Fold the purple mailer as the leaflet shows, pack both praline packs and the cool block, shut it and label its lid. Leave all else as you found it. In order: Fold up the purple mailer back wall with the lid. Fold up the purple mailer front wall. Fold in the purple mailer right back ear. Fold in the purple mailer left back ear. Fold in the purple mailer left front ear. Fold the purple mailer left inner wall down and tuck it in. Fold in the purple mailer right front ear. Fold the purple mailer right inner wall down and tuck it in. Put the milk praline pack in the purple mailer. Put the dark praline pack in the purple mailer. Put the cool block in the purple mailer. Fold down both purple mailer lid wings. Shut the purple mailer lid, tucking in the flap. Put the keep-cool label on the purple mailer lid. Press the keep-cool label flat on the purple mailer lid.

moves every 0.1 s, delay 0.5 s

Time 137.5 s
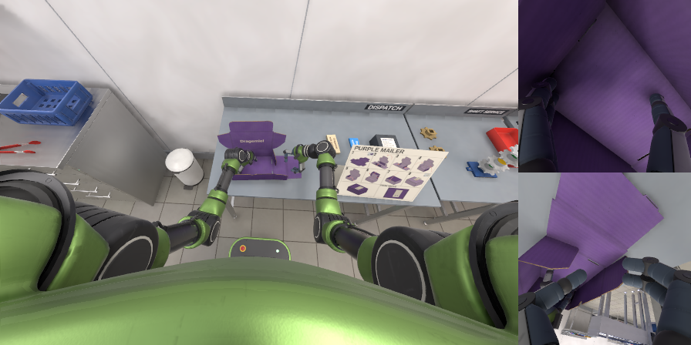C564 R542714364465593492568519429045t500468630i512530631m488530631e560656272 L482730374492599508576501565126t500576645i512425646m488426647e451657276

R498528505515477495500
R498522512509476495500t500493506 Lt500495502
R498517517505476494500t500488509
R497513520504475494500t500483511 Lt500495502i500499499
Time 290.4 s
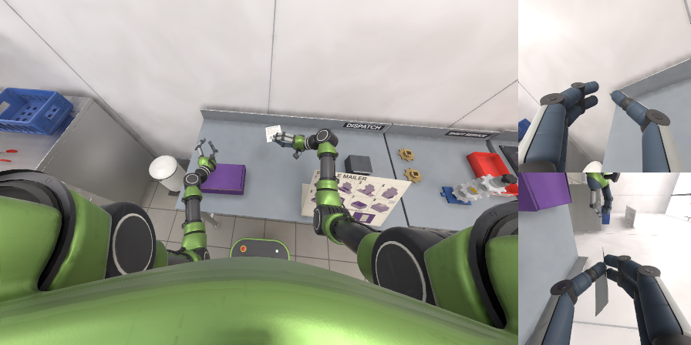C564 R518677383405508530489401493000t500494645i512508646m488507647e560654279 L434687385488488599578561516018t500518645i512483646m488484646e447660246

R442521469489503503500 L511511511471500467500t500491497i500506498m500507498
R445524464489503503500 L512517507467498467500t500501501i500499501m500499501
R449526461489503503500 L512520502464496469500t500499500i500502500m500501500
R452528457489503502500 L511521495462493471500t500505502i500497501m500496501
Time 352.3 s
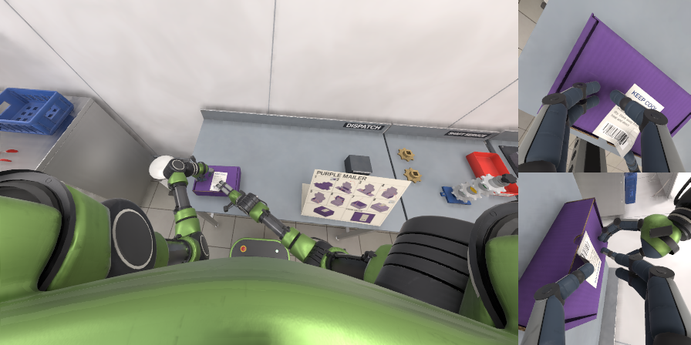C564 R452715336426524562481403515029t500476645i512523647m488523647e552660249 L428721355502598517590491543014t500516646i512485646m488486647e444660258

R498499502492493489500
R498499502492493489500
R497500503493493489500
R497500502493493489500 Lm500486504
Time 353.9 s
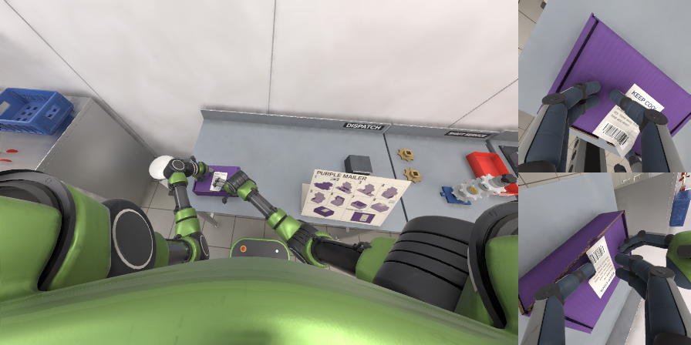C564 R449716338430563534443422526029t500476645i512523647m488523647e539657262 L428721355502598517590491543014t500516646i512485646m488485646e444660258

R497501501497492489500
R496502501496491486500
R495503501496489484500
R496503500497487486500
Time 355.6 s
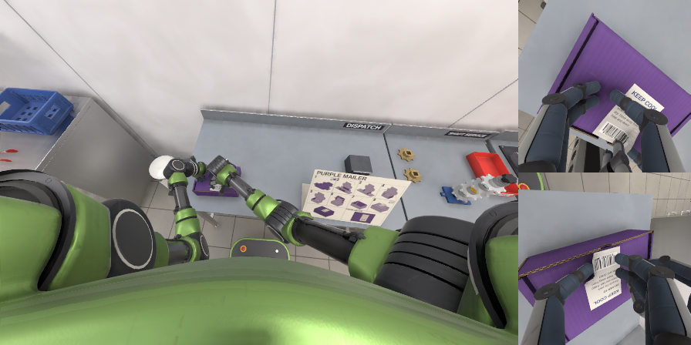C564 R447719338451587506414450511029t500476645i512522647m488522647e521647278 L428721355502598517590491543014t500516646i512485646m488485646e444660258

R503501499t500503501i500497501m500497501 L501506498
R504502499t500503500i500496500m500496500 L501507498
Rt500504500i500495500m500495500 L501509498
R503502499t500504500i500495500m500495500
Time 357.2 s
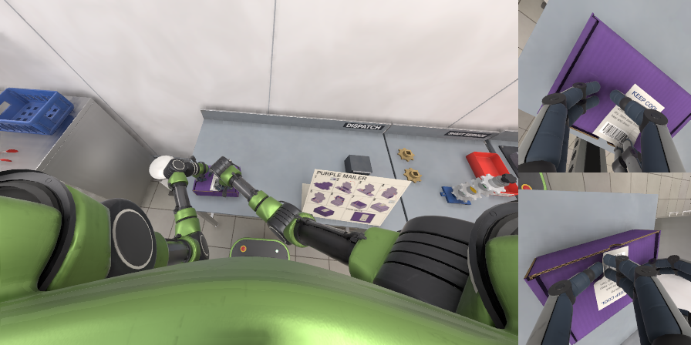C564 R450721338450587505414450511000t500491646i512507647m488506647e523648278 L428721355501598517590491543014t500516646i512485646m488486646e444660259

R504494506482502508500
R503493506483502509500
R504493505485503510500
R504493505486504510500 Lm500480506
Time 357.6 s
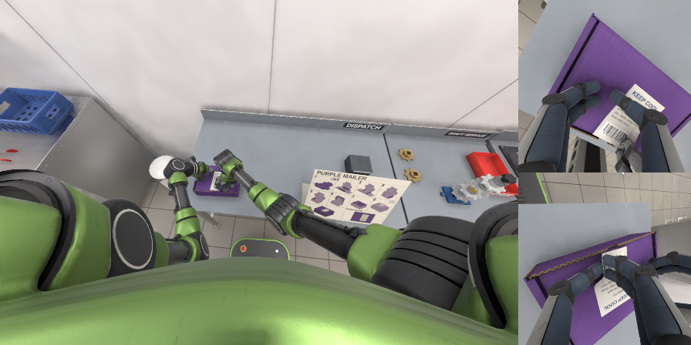C564 R450720339447584490416449520000t500491645i512505646m488506646e521644284 L428721355501598517590491543014t500516646i512485646m488486646e444660258

R504493504488504510500
R504494503492503507500
Rt500510495
hold
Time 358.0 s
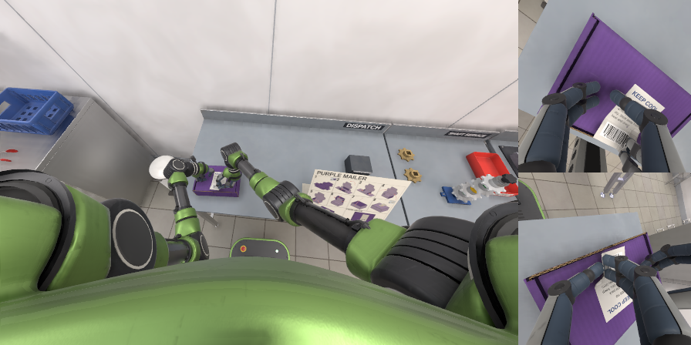C564 R450719340439575476422446532000t500491645i512505646m488505647e519638293 L428721355502599517590491543014t500516646i512485646m488486646e444660258

R502496500499500501500 Lm500479506
hold
hold
hold
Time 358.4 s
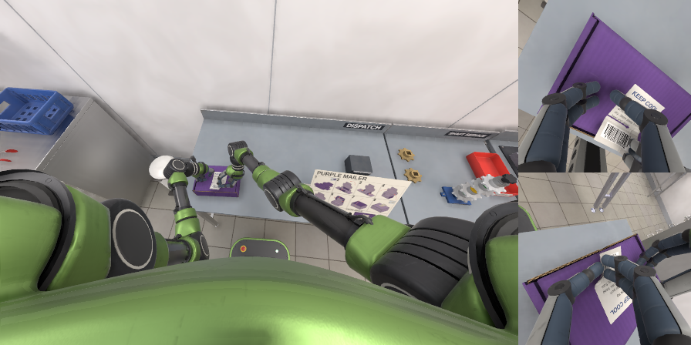C564 R451718341431566470428444541000t500490646i512504646m488505646e520634300 L428721354502599517590491543014t500516646i512485646m488486646e444660258

R502495502497502505500 Lm500479506
R503494503494505510500
R505493503491508515500 Lm500478506
R506492503490510516500
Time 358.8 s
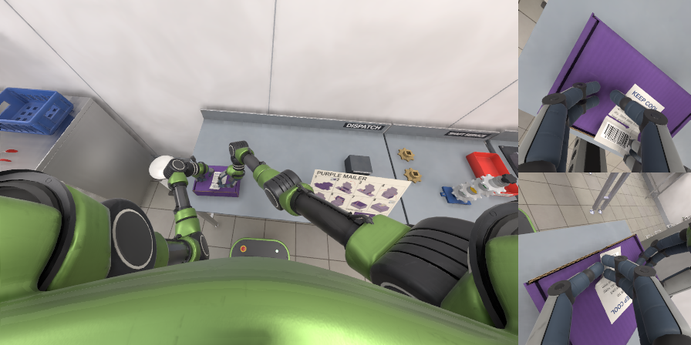C564 R451718341430565469429443542000t500491645i512504646m488505647e520633301 L428721355502599517590491543014t500516646i512485646m488486646e444660258

R505492502493508513500
R504493502i500498499
Rt500512494i500500501
Ri500497499m500496499
Rt500510496i500499499m500499500 Lm500477506
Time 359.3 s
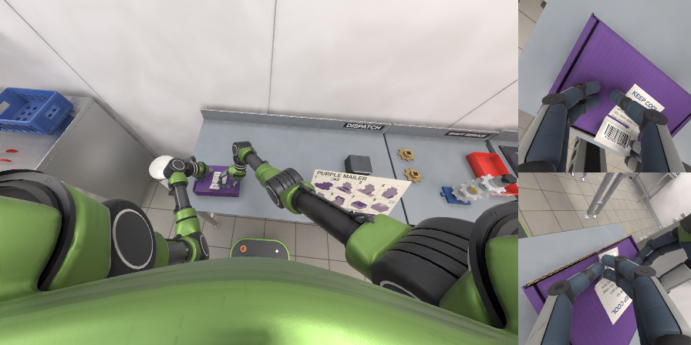C564 R451717341424557469436440548000t500490646i512504646m488505647e522633302 L428721355502599517590491543014t500516646i512485646m488486646e444660258

Rt500509496i500499499m500501500
hold
Rm500499500e504510496 L501508498e500504499
R501497500t500506498m500497499e506519491 Le501510499
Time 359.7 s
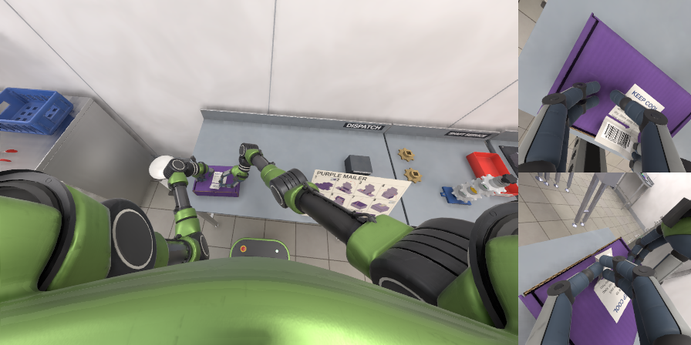C564 R452716341416547472446437556000t500489646i512501645m488503646e524634302 L428721354502599517590491543014t500516646i512485646m488486646e444660257

Re508529487 Le501516498
Re509534486 Lm500477506e501520498
R501498500e508536487 Le501523498
Rt500505498i500497500m500497499e507535488 Lm500477506e501524498
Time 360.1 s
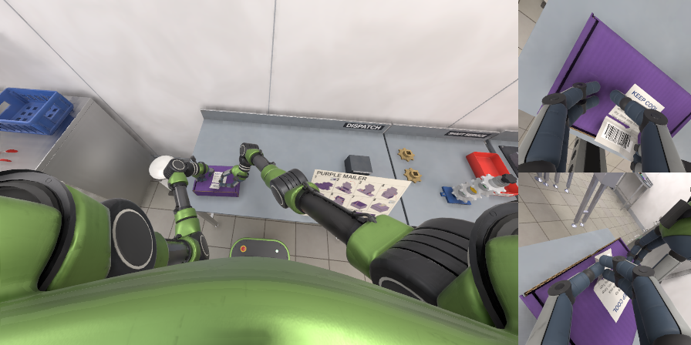C564 R452716342416547472446437556000t500491645i512501645m488503646e525634302 L428721355502598517590491543014t500516646i512485646m488485646e444660258

Rt500506497i500497499e506533491 L500509498500500500500e501524498
Rt500507497i500496498m500496498e504529493 Le501522499
R500501500t500507497i500495498m500495498e503524495 Lm500477506e501519499
Rt500507497e502517497
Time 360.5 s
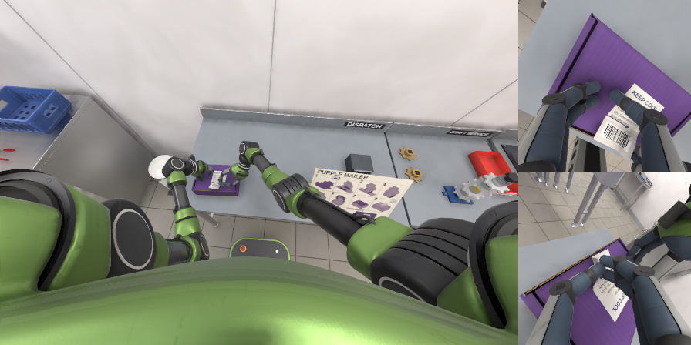C564 R452711342416546472446437556000t500493645i512502645m488502646e527638299 L428718355502598517590491543014t500516646i512485646m488485646e444660258

Rt500504498i500498499m500497499
Rt500501500i500499500m500499500
R499500499i500499500
Ri500499500
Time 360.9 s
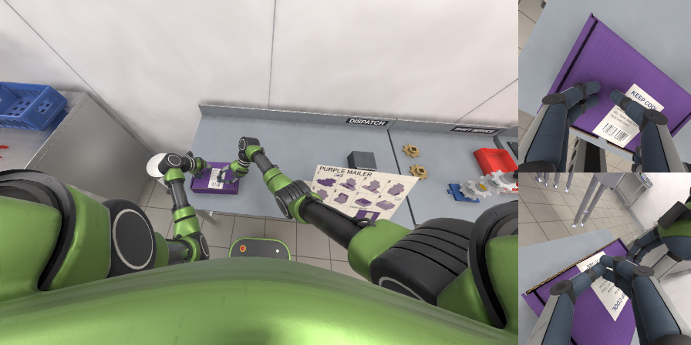C564 R452704342416547472446437556000t500494645i512502646m488502646e529641295 L428710355501599517590491543014t500516646i512485646m488485646e444660258

Ri500499500m500499500
hold
hold
Ri500500499m500499499
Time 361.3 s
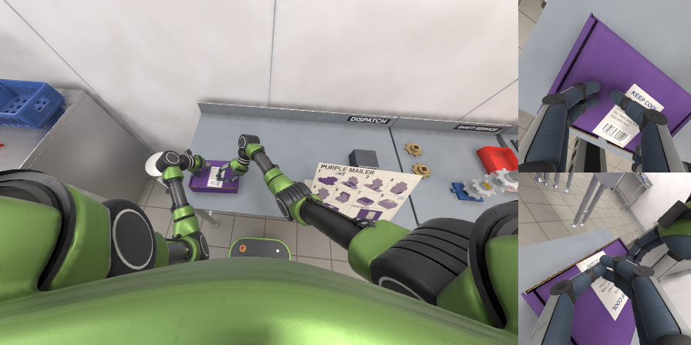C564 R452700342416546472446437556000t500493645i512502646m488502646e529642294 L428706355501599517590491543014t500516646i512485646m488485647e443660258

hold
R499501500500498497500 Lm500478506
R498504500501495492500t500503499i500499500
R496506500501492488500
R495508500502490485500
R494508500502489484500
R494508501502488483500
R495506500502490486500
hold
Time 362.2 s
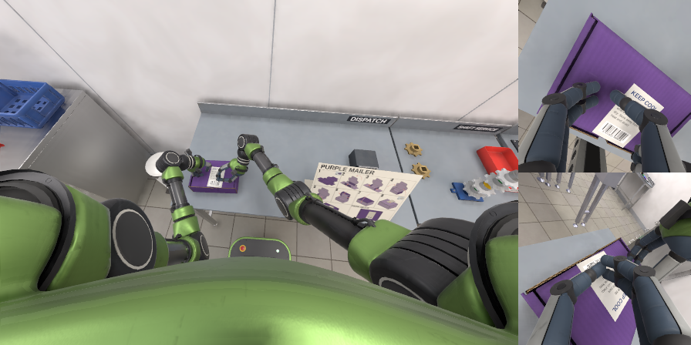C564 R452701342418549470444438555000t500494645i512503646m488503646e528641295 L428706355501599517590491543014t500516646i512485646m488485647e443660258

R500502499501497495500
hold
hold
hold
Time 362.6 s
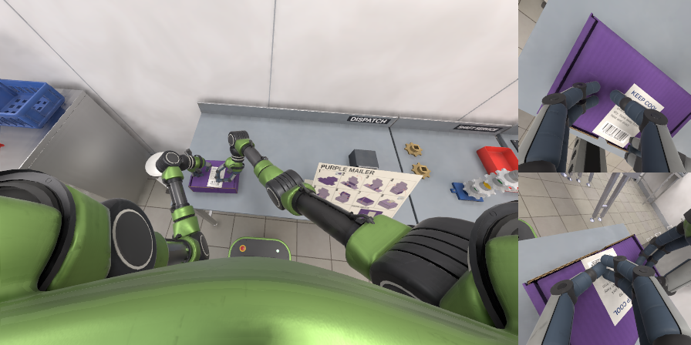C564 R451704342431562462428448546000t500494645i512503646m488503646e520632302 L428706355501599517590491543014t500516646i512485646m488485647e444660258

hold
hold
hold
hold
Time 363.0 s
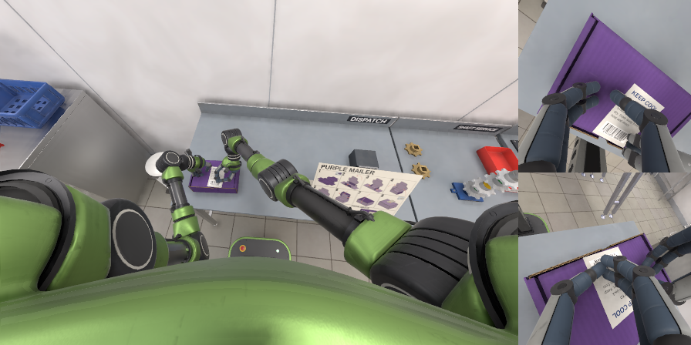C564 R450705342439568459422454542000t500494645i512503646m488503646e515626306 L428706355501599517590491543014t500516646i512485646m488485647e444660258

hold
hold
hold
hold
hold
hold
hold
hold
hold
hold
hold
hold
hold
hold
hold
hold
Lm500477505
hold
hold
hold
hold
hold
Lm500477506
hold
hold
hold
hold
hold
hold
hold
hold
hold
hold
Lm500478506
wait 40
Lm500479506
hold
hold
hold
hold
hold
hold
hold
hold
hold
hold
hold
hold
hold
hold
hold
hold
hold
hold
hold
hold
hold
R499500498507500500500
R499500496514500500500
R499500494519500500500
R499499493521500501500
R499499493521500501500
R499500493522500500500
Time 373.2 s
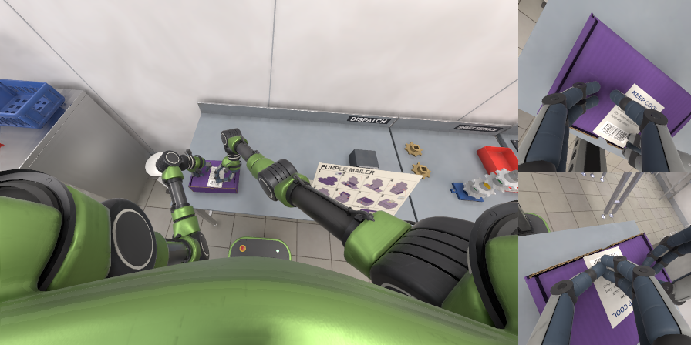C564 R450705342439568459422454541000t500494645i512503646m488503646e515626306 L428706355501599517590491543014t500516646i512485646m488485646e444660258

R499500493522500500500
R499500494522500500500
R499500494522500500500
R499501494520500501500
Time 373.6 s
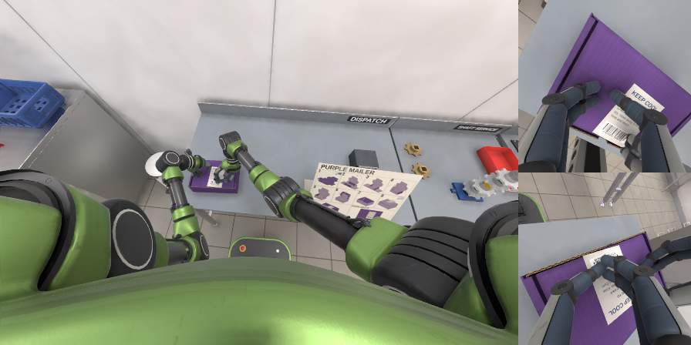C564 R450705341439574472421448533000t500494645i512503646m488503646e520638294 L428706355501599517590491543014t500516646i512485646m488485646e444660258

R499507495515500501500
R500512499
R501511507
R502506515
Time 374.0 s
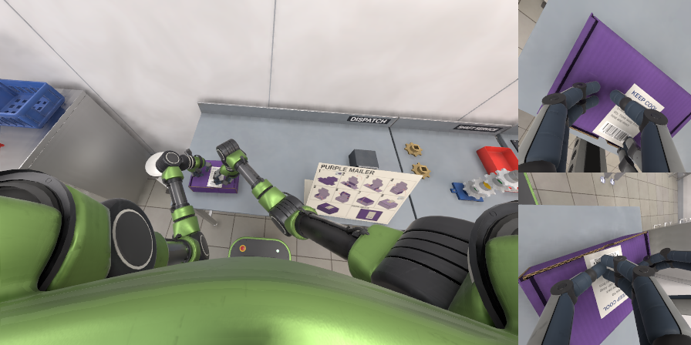C564 R450705340439579491421441519000t500494645i512503646m488503646e525647282 L428706355501599517590491543014t500516646i512485646m488485646e444660258

R502503521t500502499i500498499m500497499
R503502524t500504498i500495498m500495498
R503501525t500505498i500494498m500494498
R503501526i500494497m500494497
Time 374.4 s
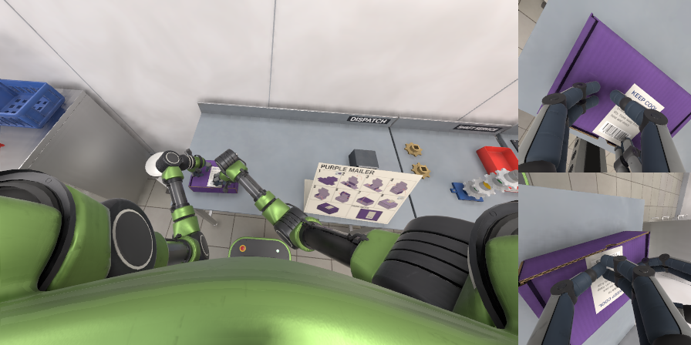C564 R449707339439579505422438508000t500494645i512503646m488503646e528652275 L428706355501599517590491543014t500516646i512485646m488485646e443660258

R503501525t500504498m500494498
R503501525t500503499i500495498m500495498
R503500525t500504498i500495498
R503499524t500503498
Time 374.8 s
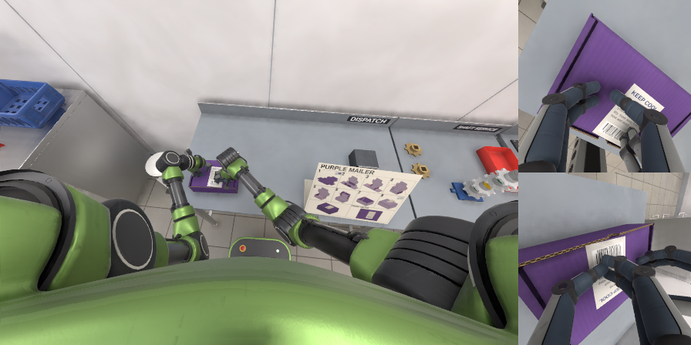C564 R450708344438579506422438507000t500497644i512504646m488504646e527650278 L428706355501598517590491543014t500516646i512485646m488485647e443660259

R506493515i500496498
R509488505500501499500t500501499i500497499m500497499
R512488491500506500500t500499500i500499500m500499500
R514493480500512501500 L500508498
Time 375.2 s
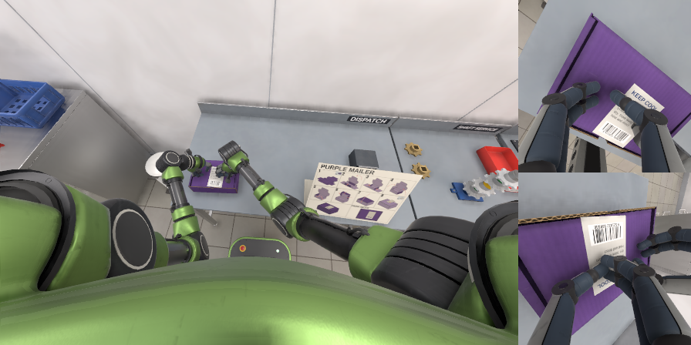C564 R451708352438579506422438507000t500497644i512503646m488503646e525647283 L428706355501599517590491543014t500516646i512485646m488485647e443660258

R516498472500517501500 L500500498
R517500470501519501500m500499499 L502492496
R517501470501520501500t500502499 L511491487m500479506
R518501469500520502500 L522494478m500484503
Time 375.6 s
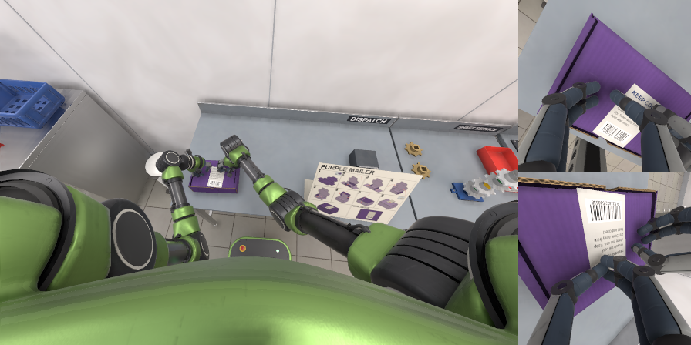C564 R453706358439579506422438507000t500495644i512503646m488503646e525645287 L428706355501599517590491543014t500516646i512485646m488485646e444660258

R518500468500520502500 L531498470m500492501
R518501469500519502500t500502500 L534501468m500504499
R513507478501514501500m500498500 L526507476m500514497
R507514488 L515513488m500517496
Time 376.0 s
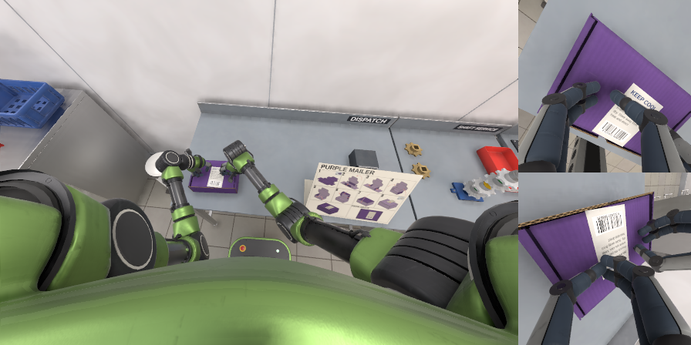C564 R458704350440578516424438519000t500494644i512503646m488503646e531651277 L428705354501599517590491543017t500516646i512485646m488480649e444660258

R502513496 L506512503m500515495
R500509500m500499499 L503510514m500512496
L503507521m500510497
Rt500502499i500497498m500497498 L504505525m500509498
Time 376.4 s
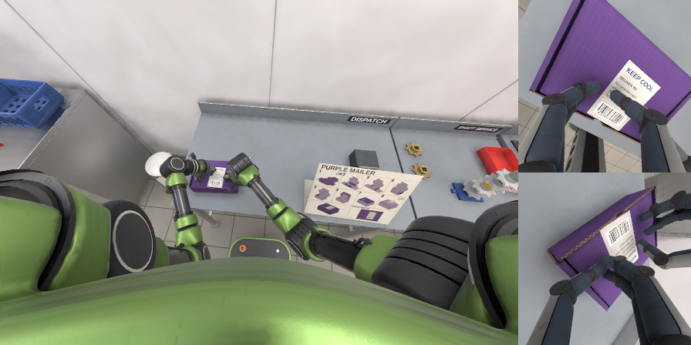C564 R464704341444577529431437535000t500494644i512503646m488503646e539656265 L437704347501599517590491543024t500516646i512485646m488465652e448660248

Rt500504498i500495498m500495498 L505504525m500507499
Rt500505498i500494498m500494498 L505503524
Ri500494497m500494497 L504502523m500503501
Rt500502499i500495498m500495498 L503501524m500501501
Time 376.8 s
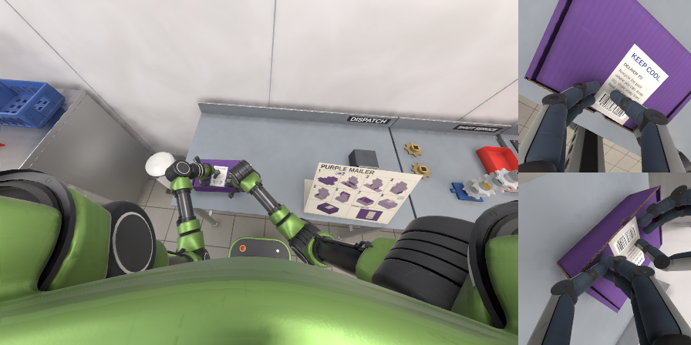C563 R465708339446577534434436539000t500495645i512503647m488503647e541658263 L440707346501599517590492543017t500516646i512485646m488480647e448660246

L503501525m500499502
L503501524m500497502
L507501517m500496503
L512501509t500502500m500495503
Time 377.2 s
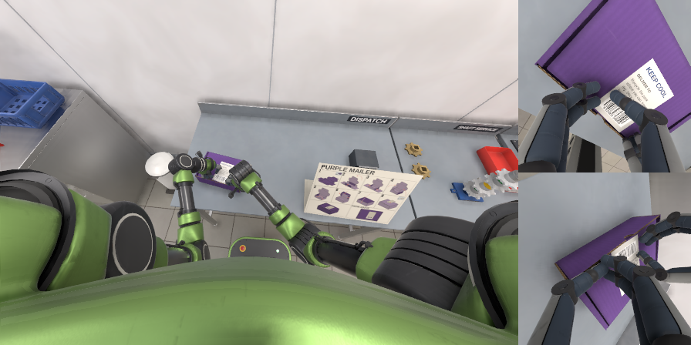C564 R465708339446577534434436539000t500497644i512503646m488503646e541657262 L441707353501599517590492543012t500516646i512485646m488488645e446660253

L517502502m500494503
Ri500497498m500497498 L519503498t500501500m500495503
Ri500496498m500496498 L514504491t500499500m500496502
L508505482t500499500
